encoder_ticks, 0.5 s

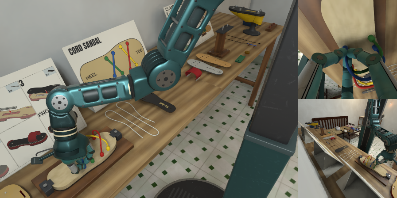R joints -47 19 70 25 -83 105, 344 300 71, 10 -23 -97, 49 -83 25, 1, tips 0 -10 154, 6 4 153, -8 5 154. Torso joints 832. Base. Camera -73 564 669, 42 -67 -62, -85 -52 -1
1515,2260,2844,2334,1102,3245,1,0,-10,154,6,4,153,-8,5,154,832,0,0,2048

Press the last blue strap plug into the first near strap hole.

1515,2259,2847,2334,1099,3247,20,0,-18,152,17,10,153,-16,9,152,833,0,0,2048
